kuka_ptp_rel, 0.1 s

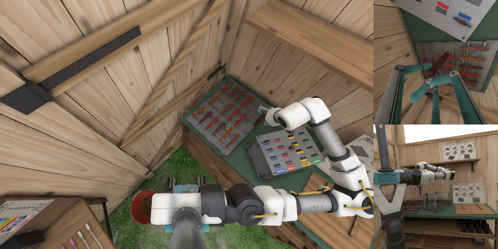R joints 123 93 -98 124 -99 92 111, 435 -425 275, 46 -15 -88, -9 97 -21, 44, tips 0 -19 200, -38 -22 122, -19 12 200. Torso joints 391. Base. Camera 50 -11 1034, 42 0 -91, -1 -100 -1

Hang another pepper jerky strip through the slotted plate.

PTP_REL {A1 5.43, A2 2.92, A3 -1.24, A4 0.11, A5 2.27, A6 2.29, A7 -6.25}
GRIP(29.3)
SET_torso({t1 -1.5})
